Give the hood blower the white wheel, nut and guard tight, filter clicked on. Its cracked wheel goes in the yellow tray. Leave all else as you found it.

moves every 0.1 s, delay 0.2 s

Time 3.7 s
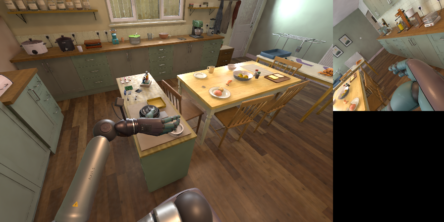C541 R500595351547525585588499452096t515488623i521606624m504606625r487607622l472604602e438618240

R501472500e500473499
R501472500e500473500
R502473500e500473500
R502475500e500474499
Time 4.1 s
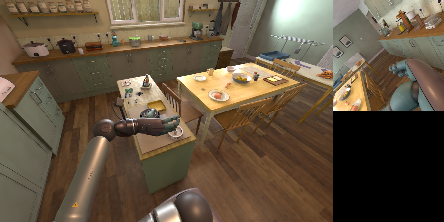C541 R499595351547525585588499452096t515488623i521606624m504606625r487607622l472604602e438618239

R502478500e500476498
R502482500e501479498
R502486500e500485499
R502489500e500490499
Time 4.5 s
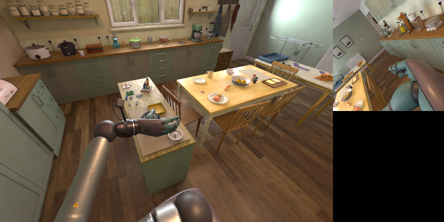C541 R499596351547525585588499452096t515488623i521606624m504606625r487607622l472604602e438618239

hold
hold
hold
hold
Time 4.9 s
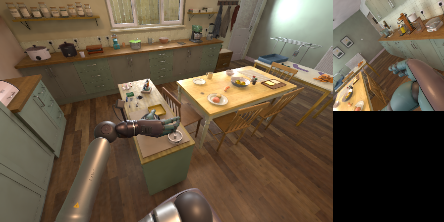C541 R500597351547525585588499452096t515488623i521606624m504606625r487607622l472604602e438617239

B501502498
B502506494
B504511489
B505515484
R500499500 B507519480
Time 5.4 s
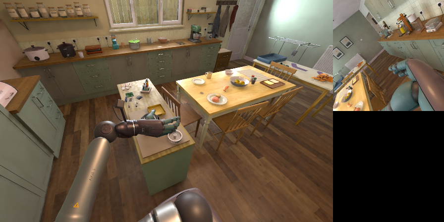C541 R499597351547525585588499452096t515488623i521606624m504606625r487607622l472604602e438617239

B508523476
B510527472
B512530467
B513534463
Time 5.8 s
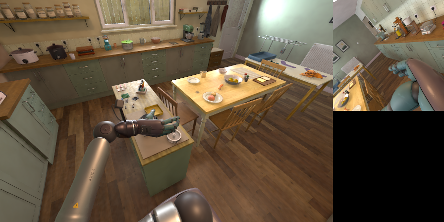C541 R499597351547525585588499452096t515488623i521606624m504606625r487607622l472604602e440617238

B514538460
B516542456
B518545452
B519547449
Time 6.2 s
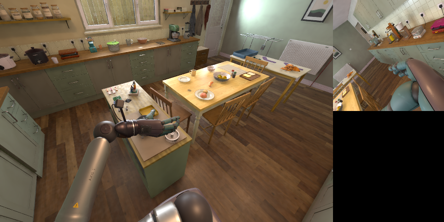C541 R499597351547525585588499452096t515488623i521606624m504606625r487607622l472604602e440617238

B520550446
B521553443
B522556441
B524557439
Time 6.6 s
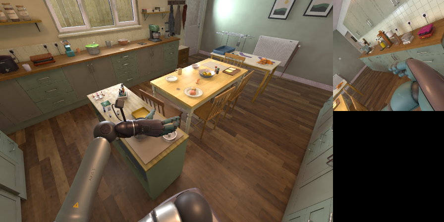C541 R499597351547525585588499452096t515488623i521606624m504606625r487607622l472604602e441617238

B525559436
B525561434
B526563432
B526564431
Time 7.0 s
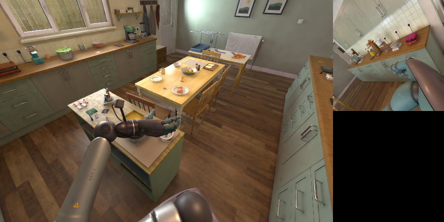C541 R499597351547525585588499452096t515488623i521606624m504606625r487607622l472604602e442617238

B527565430
B527566429
B528566429
B528566429
